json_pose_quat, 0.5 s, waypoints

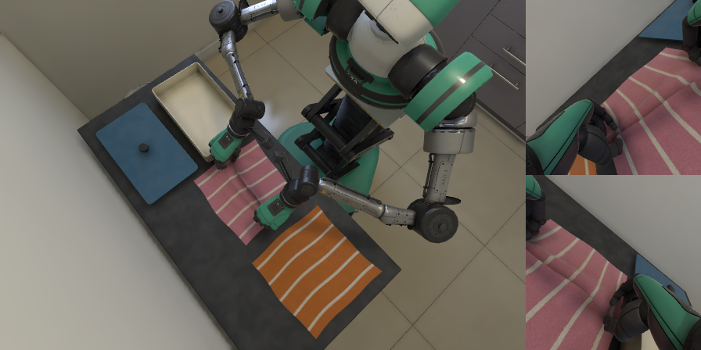R 518 -93 14, 0 0 -100, 100 -2 0, 9, tips 16 29 123, 16 62 123, 6 44 70, -10 40 62, -21 39 57. L 530 115 14, 0 -1 -100, -100 9 0, 6, tips 16 -32 122, 16 -63 123, 6 -44 70, -10 -40 62, -21 -40 55. Base. Camera 675 261 936, -22 -26 -94, -78 63 1
{"right": {"position": [0.518, -0.093, 0.014], "rotation": [0.000, 0.713, 0.701, 0.000], "gripper": 0.009, "thumb": [0.016, 0.029, 0.123], "index": [0.016, 0.062, 0.123], "middle": [0.006, 0.044, 0.070], "ring": [-0.010, 0.040, 0.062], "little": [-0.021, 0.039, 0.057]}, "left": {"position": [0.530, 0.115, 0.014], "rotation": [0.004, 0.674, -0.739, 0.004], "gripper": 0.006, "thumb": [0.016, -0.032, 0.122], "index": [0.016, -0.063, 0.123], "middle": [0.006, -0.044, 0.070], "ring": [-0.010, -0.040, 0.062], "little": [-0.021, -0.040, 0.055]}, "base": [0.000, 0.000, 0.000]}

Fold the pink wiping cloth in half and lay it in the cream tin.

{"right": {"position": [0.511, -0.093, 0.011], "rotation": [-0.003, 0.709, 0.705, 0.000], "gripper": 0.021, "thumb": [0.015, 0.021, 0.125], "index": [0.015, 0.071, 0.126], "middle": [0.006, 0.043, 0.072], "ring": [-0.010, 0.041, 0.065], "little": [-0.021, 0.039, 0.059]}, "left": {"position": [0.523, 0.116, 0.010], "rotation": [0.001, 0.673, -0.740, 0.001], "gripper": 0.015, "thumb": [0.015, -0.025, 0.124], "index": [0.015, -0.069, 0.125], "middle": [0.006, -0.044, 0.071], "ring": [-0.010, -0.040, 0.063], "little": [-0.021, -0.039, 0.057]}}
